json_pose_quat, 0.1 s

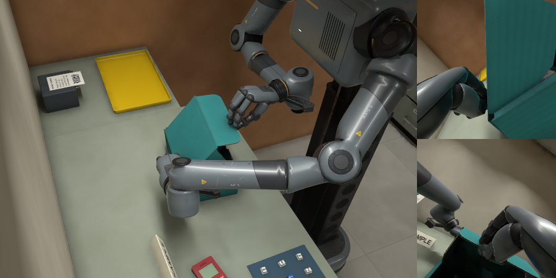R 383 53 210, 72 12 -69, 70 -9 71, 0, tips 17 33 123, 24 47 122, 6 52 126, -13 41 61. L 563 38 64, -5 -47 -88, 10 87 -47, 0, tips 16 -47 121, 24 -52 125, 6 -48 123, -14 -43 57. Base. Camera 837 774 979, -33 -63 -70, -91 42 5
{"right": {"position": [0.383, 0.053, 0.210], "rotation": [0.222, 0.663, 0.636, 0.327], "gripper": 0.000, "thumb": [0.017, 0.033, 0.123], "index": [0.024, 0.047, 0.122], "middle": [0.006, 0.052, 0.126], "ring": [-0.013, 0.041, 0.061]}, "left": {"position": [0.563, 0.038, 0.064], "rotation": [0.014, -0.058, -0.968, 0.244], "gripper": 0.000, "thumb": [0.016, -0.047, 0.121], "index": [0.024, -0.052, 0.125], "middle": [0.006, -0.048, 0.123], "ring": [-0.014, -0.043, 0.057]}, "base": [0.000, 0.000, 0.000]}

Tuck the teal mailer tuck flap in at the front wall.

{"right": {"position": [0.388, 0.046, 0.189], "rotation": [0.216, 0.675, 0.631, 0.316], "thumb": [0.018, 0.042, 0.120], "index": [0.023, 0.047, 0.122], "middle": [0.006, 0.042, 0.120]}, "left": {"thumb": [0.022, -0.076, 0.104], "index": [0.022, -0.032, 0.115], "middle": [0.006, -0.035, 0.115], "ring": [-0.013, -0.043, 0.056]}}
